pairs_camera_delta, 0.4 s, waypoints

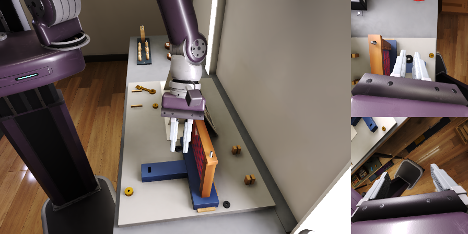R -468 72 350, 42 64 64, -27 76 -59, 94. L 9 69 519, -9 97 24, -100 -9 0, 19. Base. Camera 602, 1 -77 -64

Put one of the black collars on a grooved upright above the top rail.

R: position x=+0 y=+0 z=+0 | L: position x=+61 y=-18 z=-33 rotation rx=+7.5 ry=-4.7 rz=-7.1 grip=-6 | base forward=+0 left=+0 turn_left=+0.0
